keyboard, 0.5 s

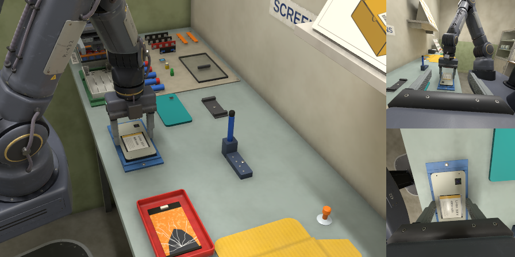R -139 613 836, 0 100 0, 93 0 37, 73. L -237 477 1053, 37 0 -93, -93 0 -37, 94. Base. Camera 640, 1 58 82, 100 -1 0

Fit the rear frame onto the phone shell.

R> r2 z15
